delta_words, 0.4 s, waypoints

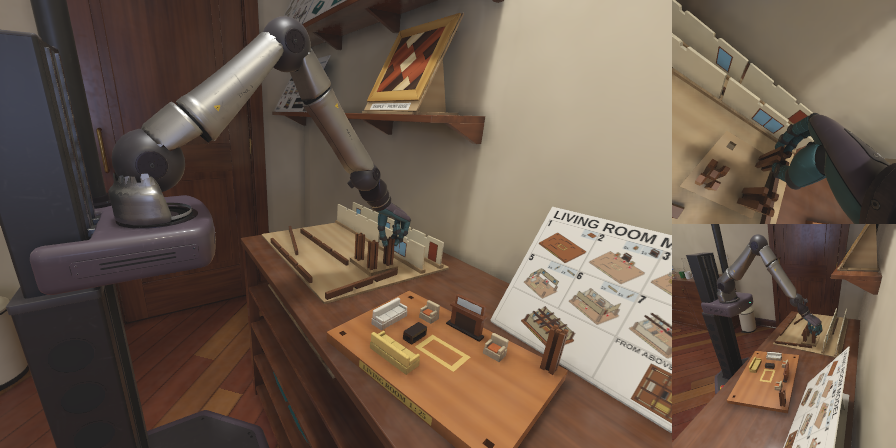R 170 361 914, 0 100 0, 88 0 48, 17, tips 15 30 124, 24 61 126, 6 61 125, -10 40 63, -21 39 57. Base. Camera 460, 1 32 95, 100 -2 0

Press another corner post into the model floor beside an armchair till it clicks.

R right 1 up 23 near 8 tipaway 0 close 15t501514496i499493498m500493497r500500495l500500498 B500500500
